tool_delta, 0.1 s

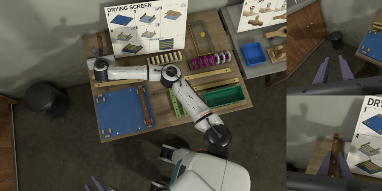R -232 996 509, -17 63 76, 98 1 21, 23. L -231 946 -150, -58 68 45, 61 0 79, 31. Base. Camera 1921, -1 97 25, 100 1 0

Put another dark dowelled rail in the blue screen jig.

R472487454498501502478 B500500500
